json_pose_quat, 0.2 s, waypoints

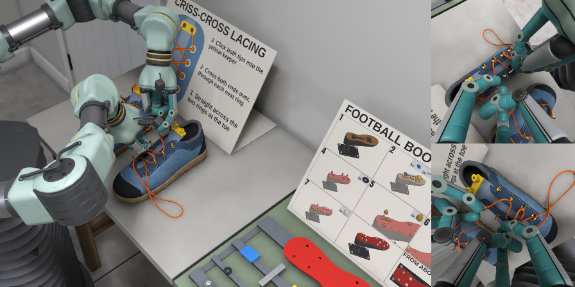R 483 42 117, 33 32 -89, -67 -58 -46, 7, tips 0 24 114, 5 1 145, -5 1 145. L 519 78 136, -14 -46 -88, -84 -41 35, 21, tips 0 -28 101, 12 -7 146, -12 -7 146. Base. Camera 533 -887 1000, 10 71 -70, 99 -14 0
{"right": {"position": [0.483, 0.042, 0.117], "rotation": [0.218, -0.885, 0.401, -0.088], "gripper": 0.007, "thumb": [0.000, 0.024, 0.114], "index": [0.005, 0.001, 0.145], "middle": [-0.005, 0.001, 0.145]}, "left": {"position": [0.519, 0.078, 0.136], "rotation": [0.242, 0.837, -0.488, 0.055], "gripper": 0.021, "thumb": [0.000, -0.028, 0.101], "index": [0.012, -0.007, 0.146], "middle": [-0.012, -0.007, 0.146]}, "base": [0.000, 0.000, 0.000]}

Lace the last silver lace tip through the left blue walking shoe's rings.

{"right": {"position": [0.482, 0.044, 0.115], "rotation": [0.218, -0.886, 0.400, -0.088], "gripper": 0.017, "index": [-0.013, -0.002, 0.134], "middle": [0.012, -0.003, 0.134]}, "left": {"position": [0.518, 0.079, 0.136], "rotation": [0.241, 0.834, -0.493, 0.057], "thumb": [0.000, -0.028, 0.100]}}
